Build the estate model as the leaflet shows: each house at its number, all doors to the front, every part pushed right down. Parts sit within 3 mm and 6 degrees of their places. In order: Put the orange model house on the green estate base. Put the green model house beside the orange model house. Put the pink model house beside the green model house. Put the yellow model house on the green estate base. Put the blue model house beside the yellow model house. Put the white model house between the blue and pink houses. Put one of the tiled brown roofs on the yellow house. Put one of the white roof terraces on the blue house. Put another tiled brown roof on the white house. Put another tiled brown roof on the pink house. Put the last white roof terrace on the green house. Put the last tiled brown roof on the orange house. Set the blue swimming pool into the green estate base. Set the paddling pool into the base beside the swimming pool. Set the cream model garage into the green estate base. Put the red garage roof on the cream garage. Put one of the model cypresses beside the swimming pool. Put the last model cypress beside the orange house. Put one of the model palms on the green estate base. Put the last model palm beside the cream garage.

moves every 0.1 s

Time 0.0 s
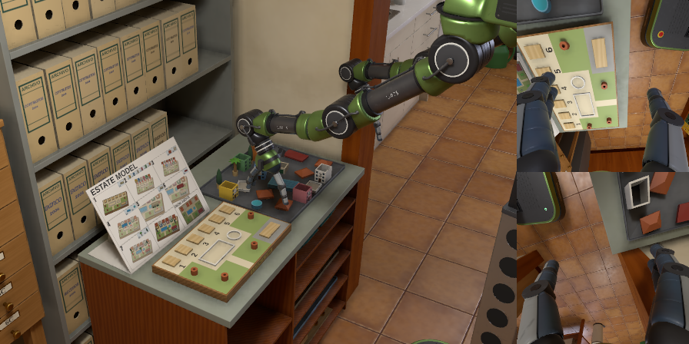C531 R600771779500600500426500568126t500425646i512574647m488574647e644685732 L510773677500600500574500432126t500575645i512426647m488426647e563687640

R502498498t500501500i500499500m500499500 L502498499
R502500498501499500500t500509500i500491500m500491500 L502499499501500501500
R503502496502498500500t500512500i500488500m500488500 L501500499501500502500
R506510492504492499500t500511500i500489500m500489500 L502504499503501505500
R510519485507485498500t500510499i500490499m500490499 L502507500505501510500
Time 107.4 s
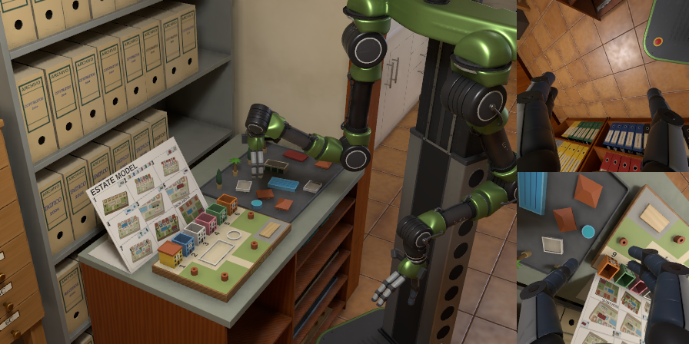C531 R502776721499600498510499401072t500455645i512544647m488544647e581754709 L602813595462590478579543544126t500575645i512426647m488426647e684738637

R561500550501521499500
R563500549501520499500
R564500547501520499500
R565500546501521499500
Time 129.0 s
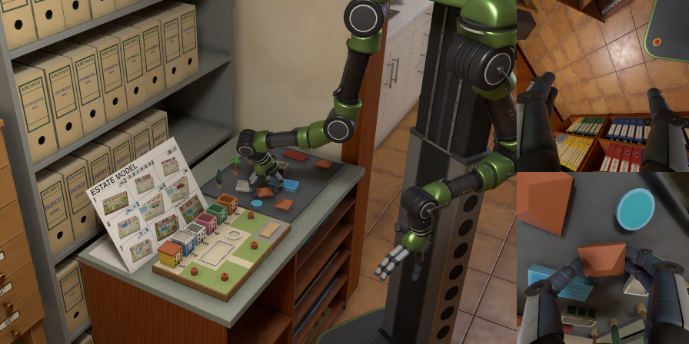C531 R508815746496599511402498481055t500464645i512537647m488536647e571730712 L602789595462590478579543544126t500575645i512426647m488426647e684714637

R484447477502479507500
R474445464503467507500
R466456454503457505500
R461470449503452502500
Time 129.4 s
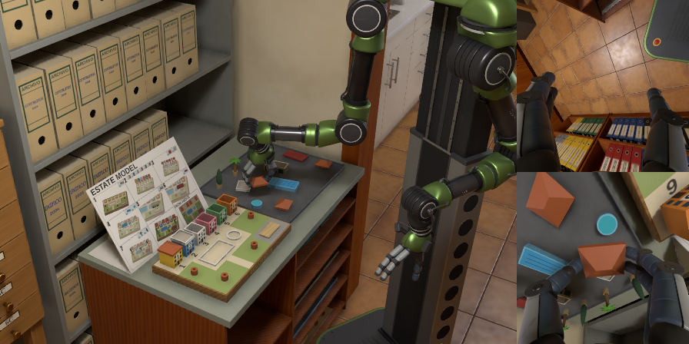C531 R501798736485598511413492451055t500464645i512536647m488536647e578730709 L602789595462590478579543544126t500575645i512426647m488426647e684714637

R459485447503450500500
R458493447503450498500
R458498447503450497500
R458499447503450497500
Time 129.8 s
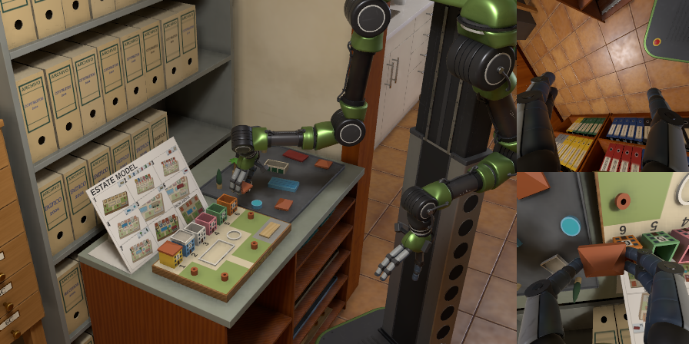C531 R486795717482598504455496411055t500464645i512536647m488536647e574730708 L602789595462590478579543544126t500575645i512426647m488426647e684714637

R459499447503450497500
R459499447502450497500
R458499447502450498500
R458499447502450498500
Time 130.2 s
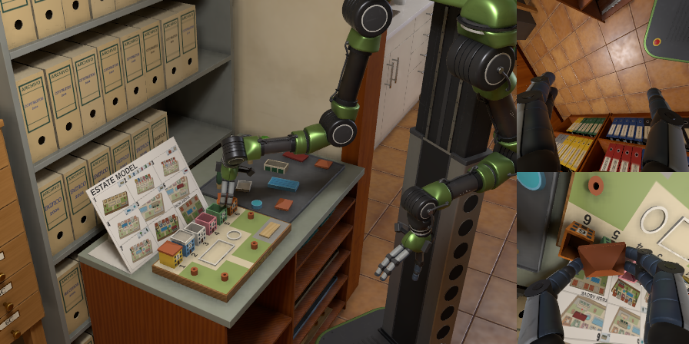C531 R472795699486599498513500401055t500464645i512536647m488536647e565729704 L602789595462590478579543544126t500575645i512426647m488426647e684714637

R458499447502450498500
R458499448501450498500
R459499450501452499500
R463499453500455500500
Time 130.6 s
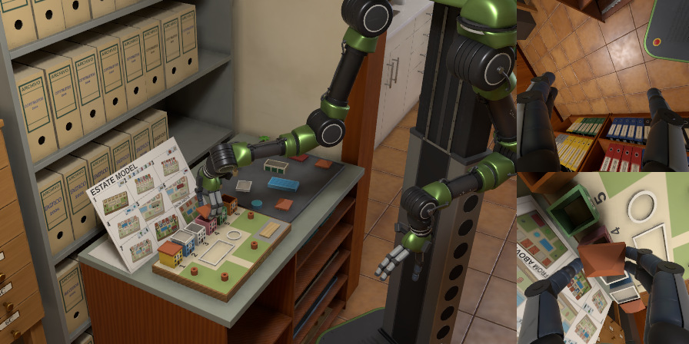C531 R458795681492600494566501425055t500464645i512536647m488536647e555726699 L602789595462590478579543544126t500575645i512426647m488426647e684714637

R472499464500466500500
R481500477499477500500
R491505489
R497509496
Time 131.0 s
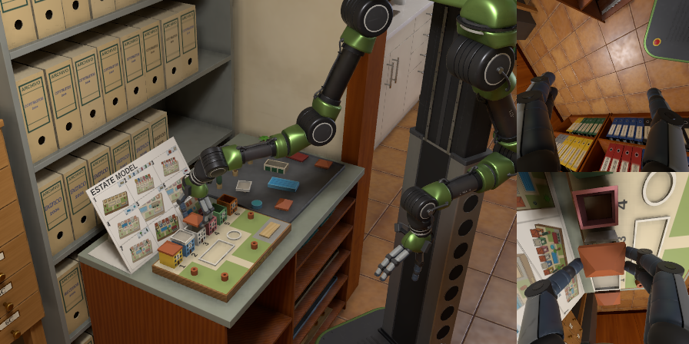C531 R450795671495600492587500450055t500464645i512536647m488536647e548723696 L602789594462590478579543544126t500575645i512426647m488426647e684714637

R500510499
R501507500
R501504500
hold
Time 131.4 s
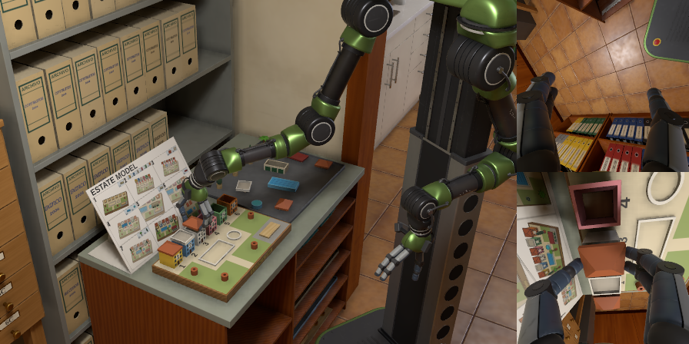C531 R450798670495600491587500451055t500464645i512536647m488536647e547723696 L602789595462590478579543544126t500575645i512426647m488426647e684714637

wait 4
R501499501
hold
hold
hold
R500500501500499499500
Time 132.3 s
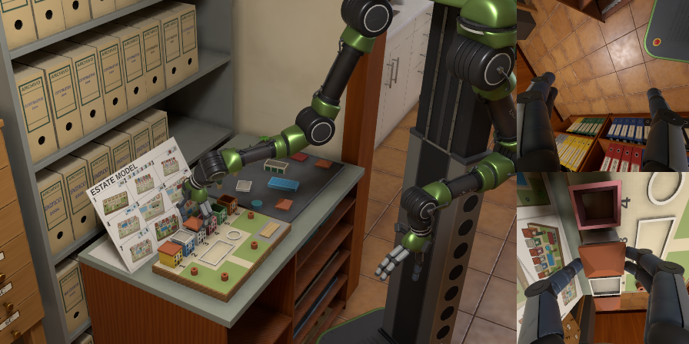C531 R450798670495599491587500450055t500464645i512536647m488536647e547723696 L602789595462590478579543544126t500575645i512426647m488426647e684714637

R500502501
R500503501
R500505501
R501505501
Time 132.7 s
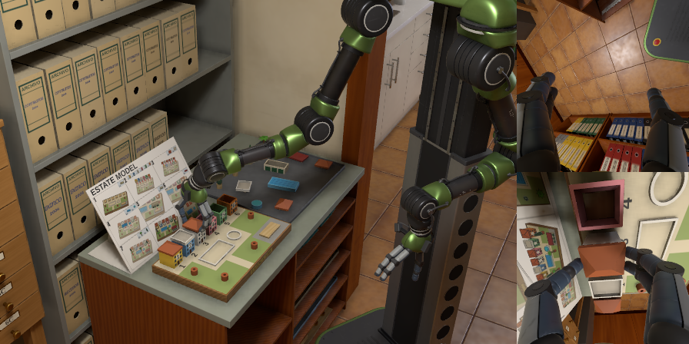C531 R450800671496600491587499451055t500464645i512536647m488536647e546723696 L602789595462590478579543544126t500575645i512426647m488426647e684714637

R501506501
R501506500
R501505500
hold
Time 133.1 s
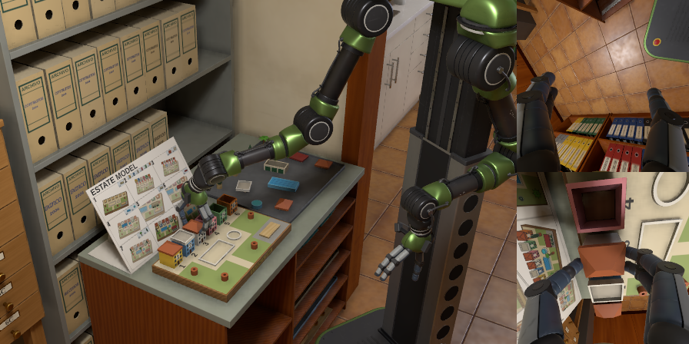C531 R450802671496600491587499451055t500464645i512536647m488536647e545722695 L602789595462590478579543544126t500575645i512426647m488426647e684714637

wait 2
Rt500506499i500495499m500495499
Rt500500501i500499500m500499500
Rt500498500i500502500m500502500
Rt500497500i500503500m500503500
Rt500497499i500504500m500504500
Rt500493500i500506500m500506500
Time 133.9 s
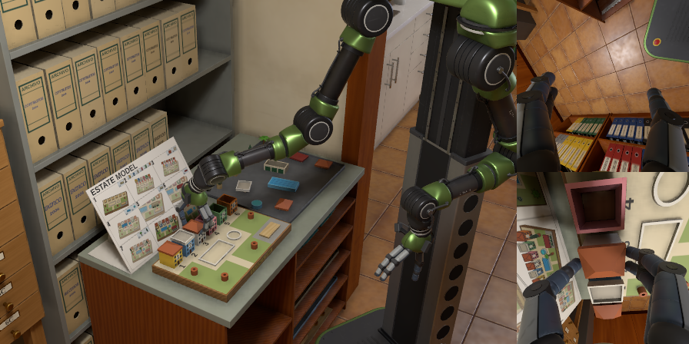C531 R450802671496600491587499451061t500461645i512539646m488539647e545722695 L602789595462590478579543544126t500575645i512426647m488426647e684714637

hold
Ri500503500
hold
hold
R500497500
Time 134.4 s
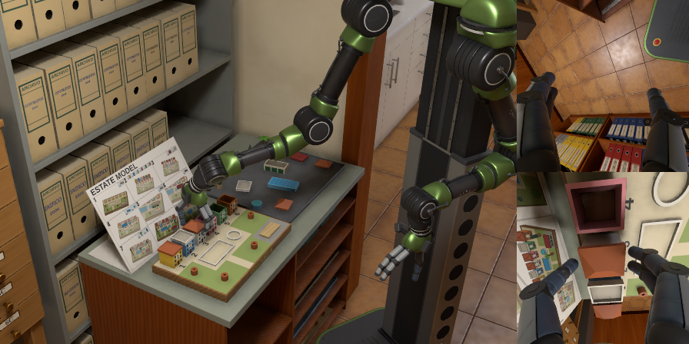C531 R450802671496600491587499451072t500455645i512544647m488544647e545722695 L602789595462590478579543544126t500575645i512426647m488426647e684714637

R501492500
R501480500
R501465501
R501457500
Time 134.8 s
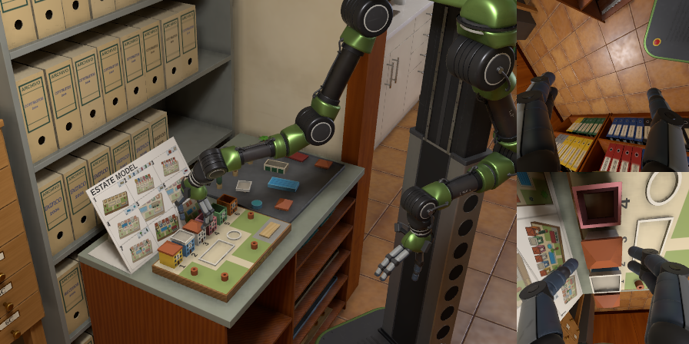C531 R450795671496600491587499451072t500455645i512544647m488544647e547723696 L602789595462590478579543544126t500575645i512426647m488426647e684714637

R501458501
R502469501500501500500
R503482502500502500500
R512493508500506499500
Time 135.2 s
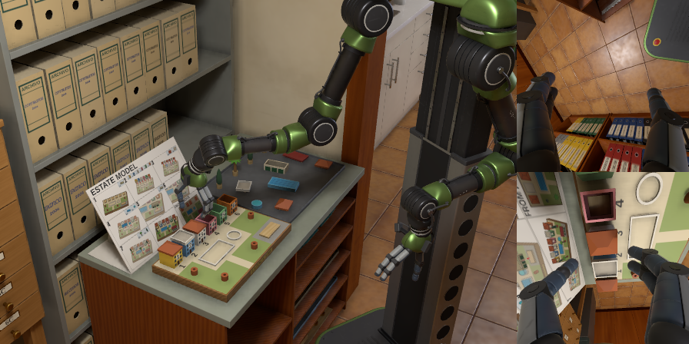C531 R450785671495600491586500450072t500455645i512544647m488544647e549724697 L602789595462590478579543544126t500575645i512426647m488426647e684714637

R526497519500513499500
R542499531501521499500
R555499540502528499500
R563499546502533498500
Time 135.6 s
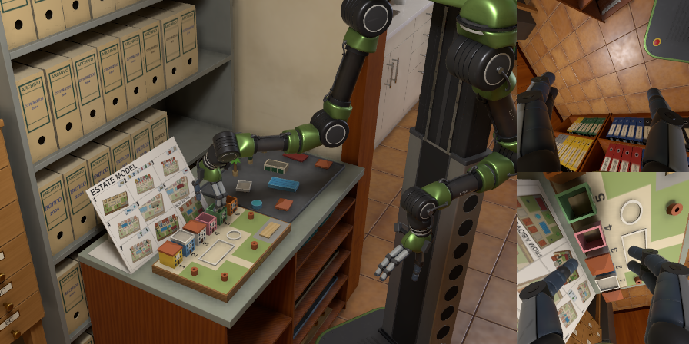C531 R464785681495600493571499430072t500455645i512544647m488544647e559727701 L602789595462590478579543544126t500575645i512426647m488426647e684714637

R565499548502535498500
R566500549502535498500
R566500549502535497500
R566502549501535497500
